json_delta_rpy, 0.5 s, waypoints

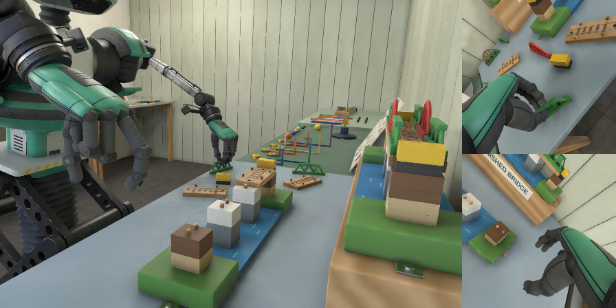R 467 -292 204, 1 0 -100, 98 19 1, 65, tips 16 6 124, 24 87 125, 6 86 125, -10 41 65, -21 39 60. L 304 408 42, 0 0 -100, -94 34 0, 5, tips 15 -36 124, 24 -57 125, 6 -55 125, -10 -40 64, -21 -39 58. Base. Camera 770 -601 331, -38 89 -23, 92 40 2

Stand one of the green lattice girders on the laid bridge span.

{"right": {"position": {"x": 0.1, "y": -0.3, "z": 0.3}, "thumb": {"thumb_x": 0.0, "thumb_y": 0.7, "thumb_z": 0.0}, "index": {"index_x": 0.0, "index_y": 0.2, "index_z": 0.0}, "middle": {"middle_x": 0.0, "middle_y": 0.2, "middle_z": 0.0}, "ring": {"ring_x": 0.0, "ring_y": 0.0, "ring_z": -0.2}, "little": {"little_x": 0.6, "little_y": 0.0, "little_z": -0.5}}, "left": {"position": {"x": 46.6, "y": -42.2, "z": 51.8}, "rotation": {"roll": -0.3, "pitch": -0.1, "yaw": 2.8}, "grip": 0.00, "thumb": {"thumb_x": 0.8, "thumb_y": -11.8, "thumb_z": -4.0}, "index": {"index_x": -0.8, "index_y": 5.6, "index_z": -1.9}, "middle": {"middle_x": -0.2, "middle_y": 6.9, "middle_z": -3.0}, "ring": {"ring_x": 0.1, "ring_y": 0.1, "ring_z": -4.7}, "little": {"little_x": 0.3, "little_y": 0.0, "little_z": -3.5}}, "base": {"forward": 0.1, "left": 0.1, "turn_left": 0.0}}
